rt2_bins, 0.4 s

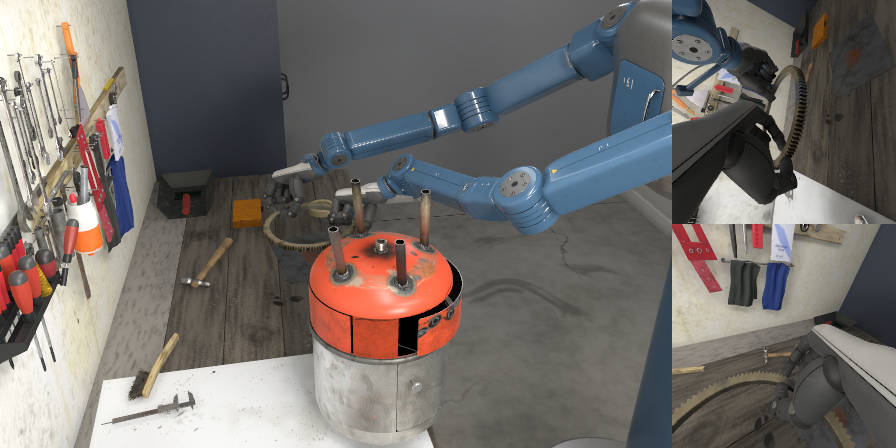R 962 -523 287, 34 28 -90, 69 -73 3, 5, tips 25 46 154, 26 80 157, 9 64 89, -15 61 79, -31 59 73. L 790 -336 292, 45 30 -84, -69 72 -11, 4, tips 25 -48 154, 28 -83 157, 9 -64 89, -14 -61 79, -31 -59 72. Camera 966 1280 1218, -9 -88 -47, -99 11 -3

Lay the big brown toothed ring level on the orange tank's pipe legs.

0 128 128 159 128 128 128 255 128 128 128 128 128 128 128 128 128 128 128 128 128 128 128 128 128 159 128 128 128 255 128 128 128 128 128 128 128 128 128 128 128 128 128 128 128
